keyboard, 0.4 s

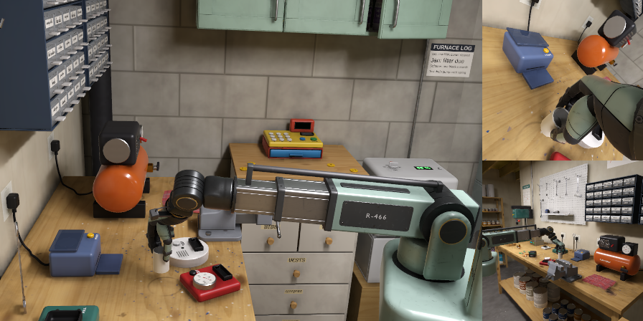R -168 657 1153, 0 100 0, -56 0 83, 33, tips 15 19 124, 24 67 126, 7 67 125, -10 41 61. Camera 738, 2 33 94, 100 -5 0

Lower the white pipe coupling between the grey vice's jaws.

> d46 r50 w64 e7 x15 ring 0 1 -2
